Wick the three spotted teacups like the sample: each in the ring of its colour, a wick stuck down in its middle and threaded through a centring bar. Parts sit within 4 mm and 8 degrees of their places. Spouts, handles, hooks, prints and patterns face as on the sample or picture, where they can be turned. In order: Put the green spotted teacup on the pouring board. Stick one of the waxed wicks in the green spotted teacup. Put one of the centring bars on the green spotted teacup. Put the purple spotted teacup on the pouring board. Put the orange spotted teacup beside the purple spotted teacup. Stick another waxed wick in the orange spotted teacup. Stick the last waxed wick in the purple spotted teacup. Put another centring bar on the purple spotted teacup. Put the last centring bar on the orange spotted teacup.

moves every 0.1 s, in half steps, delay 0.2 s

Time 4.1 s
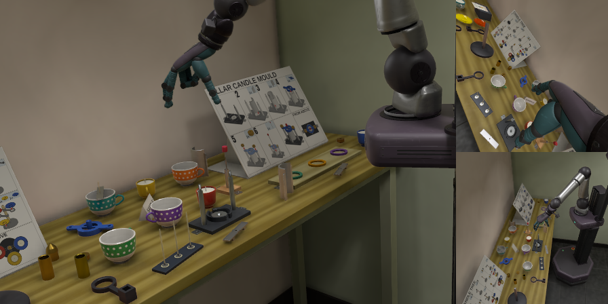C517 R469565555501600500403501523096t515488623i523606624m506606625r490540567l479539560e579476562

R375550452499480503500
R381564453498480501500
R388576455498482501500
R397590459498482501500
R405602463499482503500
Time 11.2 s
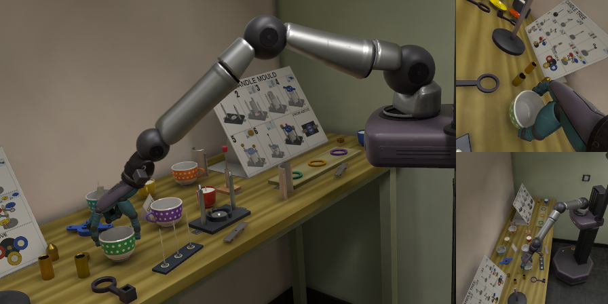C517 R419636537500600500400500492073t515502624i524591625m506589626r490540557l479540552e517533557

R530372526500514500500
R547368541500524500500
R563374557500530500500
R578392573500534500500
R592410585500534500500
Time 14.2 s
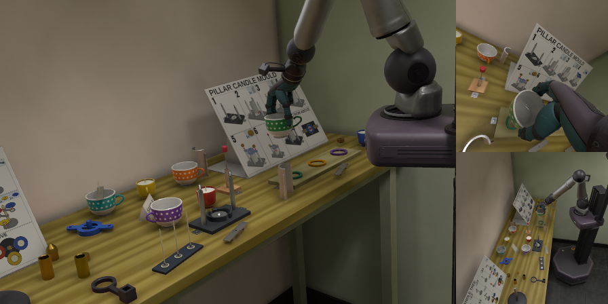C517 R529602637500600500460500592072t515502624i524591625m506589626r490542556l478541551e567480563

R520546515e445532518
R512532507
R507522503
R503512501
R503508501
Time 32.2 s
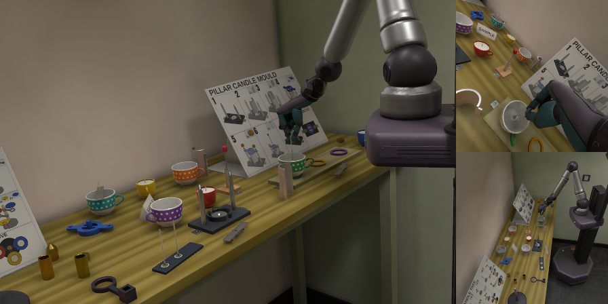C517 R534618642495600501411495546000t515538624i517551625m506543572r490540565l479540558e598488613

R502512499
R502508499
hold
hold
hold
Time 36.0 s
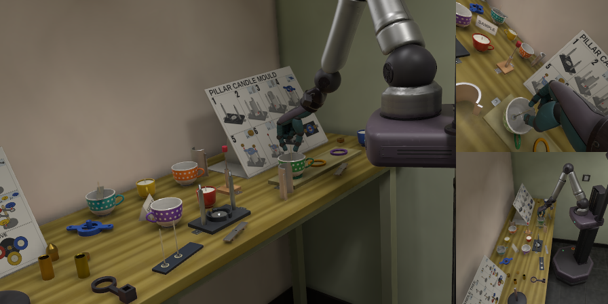C517 R534625642496600501411495546008t515530625i516563626m506543574r490540566l479540559e590493618

R502454499
R502440499
R502442499
R503454498502500499500
R503472498
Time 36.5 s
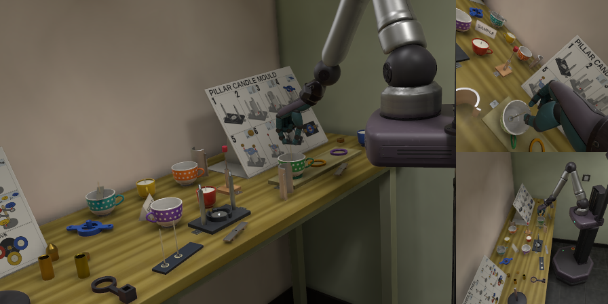C517 R533618642496600502411495546008t515530625i516563626m506543574r490540566l479540559e594490614

hold
hold
hold
hold
Rt500499500i500502500m500500501
Rt500490502i500513502m500501510
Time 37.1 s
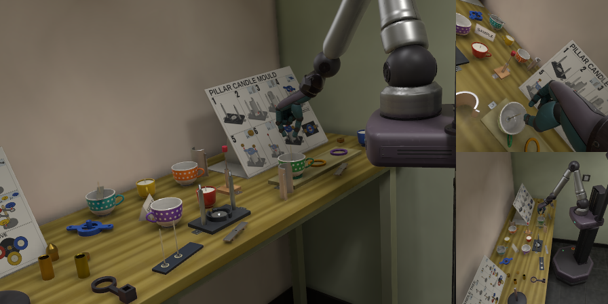C517 R534614642496600502411496546008t515530625i516563626m506543574r490540566l479540559e599487610

Rt500475502i500526502m499514535
Rt500466499i503530500m499537546
Rt500469496i507528496m499557535
Rm501543514
Ri505509498m502527502
hold
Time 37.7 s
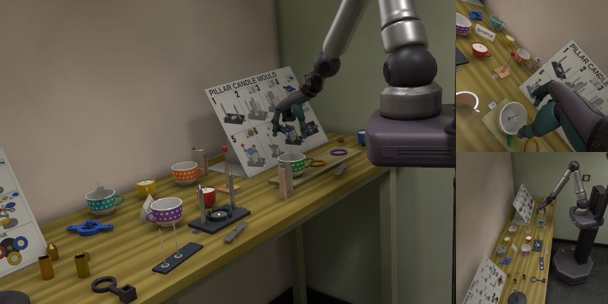C517 R534614642496600502411496546076t515497625i519597626m505579624r490540566l479540559e599487610

hold
hold
R507490500t500515502i500487502m500491500
R517482503t500518502i500485502m500488500
R544480508t500515501i500487500m500489500
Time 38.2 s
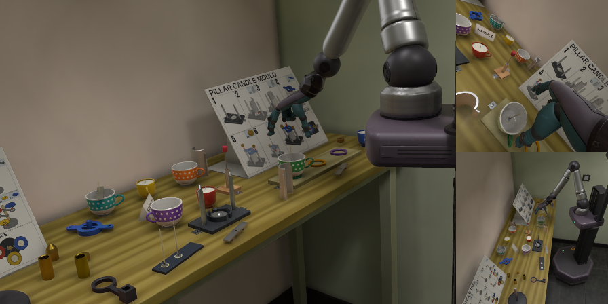C517 R534614642496600502411496546096t515489623i524605624m507606626r490540566l479540559e599487610

R572482514499500498500t500511500i500491500m500489500
R598494520t500512500i500490500m500488500
R616502525498500497500t500513500i500489500m500488500
R605508523t500511500i500490500m500488500
R580510518t500509500i500488500m500488500
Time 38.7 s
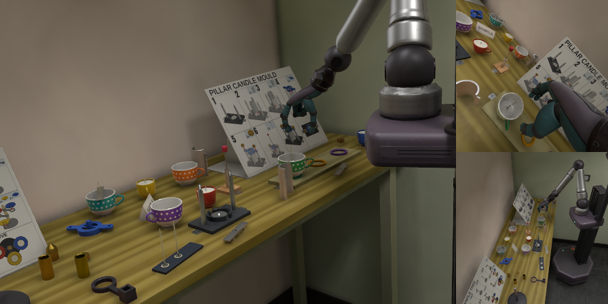C517 R545611644497600501411497546056t515514625i524583626m507585626r490540566l479540559e614488610

R555512513t500499499i500498499m500498499
R537514509t501509498i499494499m500495499r500500499l500500499
R532516505499498498500t501500500i500498500m500497500r500500501l500499500e539524500
R531516506t501509498i500493499m500494499r500500499l500500499e523512499
R532516505t500498501i500499500m500499500r499500500l501500500e509502496
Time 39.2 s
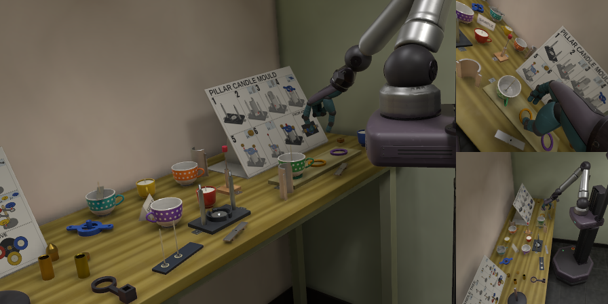C517 R559614647498600501411498546032t515525624i523571625m507573625r490540565l479540559e639498611

R531516506t500504499i500498499m500497499l500500501e499496496
R534522508t499497501i500501501m500500501r500500501
R547548512501500497500t500507499i500497500m500496500r500500499l500500499
R555574513t500498501i500501501m500501501r500500501l501500500
R550588510i500501500m499500500
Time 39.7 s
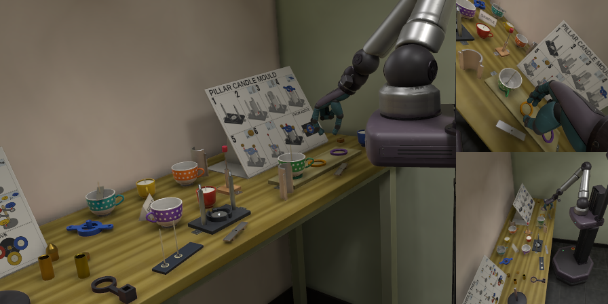C517 R565617649498600500411499545027t515527624i523568625m507569625r490540566l479539559e642500610

R536584507499500498500m500501500r500500501l500500501
R520566501
R510550500
R504532499
R502522499
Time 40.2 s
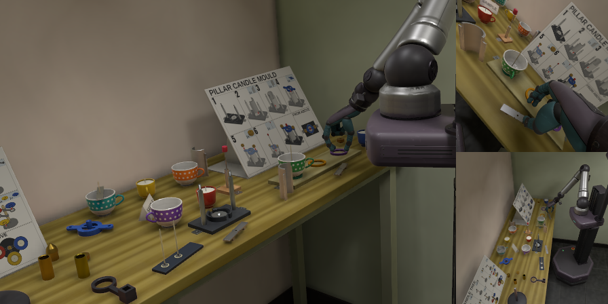C517 R573632650499600499411500545028t515526624i523569625m506569625r490540566l479539560e647510617

R501514497
R499508498
R499504498
hold
hold
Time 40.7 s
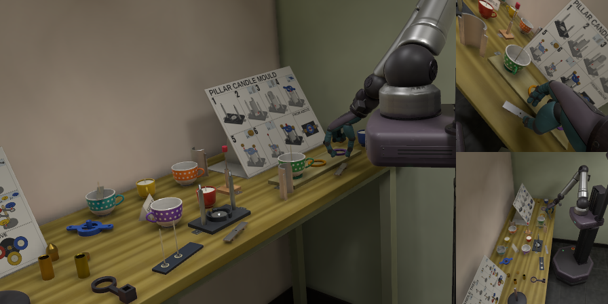C517 R573636650500600500411500545028t515526624i523569625m507569625r490540566l479539560e647513621

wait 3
R499500498
hold
hold
R497508499
R497516499
R498534501
R500548500
R500552500502498499500
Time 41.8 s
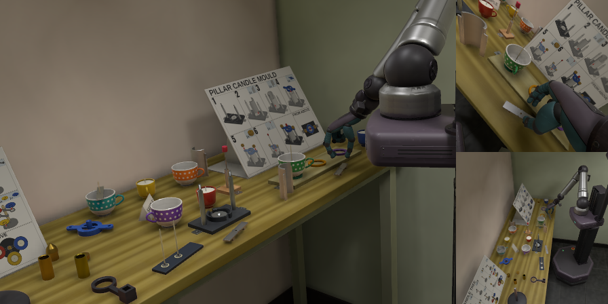C517 R573637650500600499411500545028t515526624i523569625m507569625r490540566l479539560e646514622

R499550498
R499538498
R499528498
R499518498
hold
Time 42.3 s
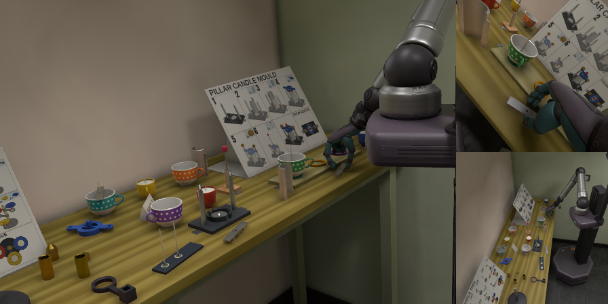C517 R573646651500600500410500544028t515526624i523569625m507569625r490540566l479539560e645521628

R500510500m500504502
hold
Rm500506503
hold
Rm499507503
